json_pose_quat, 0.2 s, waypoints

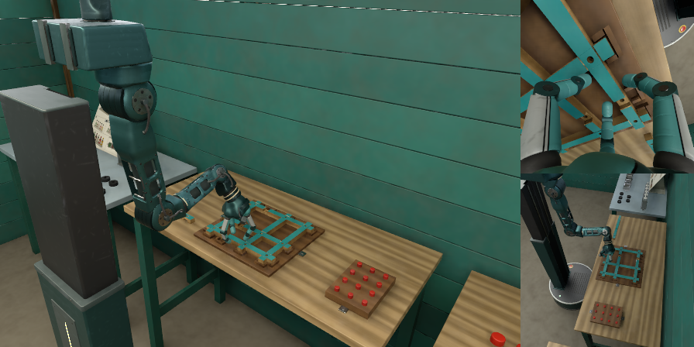R 418 -42 43, 0 2 -100, -46 89 2, 52, tips 0 -35 153, 30 17 152, -28 16 152. Base. Camera -446 -818 836, 71 56 -43, 62 -78 2
{"arm": {"position": [0.418, -0.042, 0.043], "rotation": [0.003, -0.236, 0.972, 0.010], "gripper": 0.052, "thumb": [0.000, -0.035, 0.153], "index": [0.030, 0.017, 0.152], "middle": [-0.028, 0.016, 0.152]}, "base": [0.000, 0.000, 0.000]}

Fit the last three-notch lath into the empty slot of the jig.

{"arm": {"position": [0.419, -0.025, 0.074], "rotation": [0.003, -0.234, 0.972, 0.009], "gripper": 0.048, "thumb": [0.000, -0.032, 0.153], "index": [0.027, 0.016, 0.152], "middle": [-0.027, 0.016, 0.153]}}
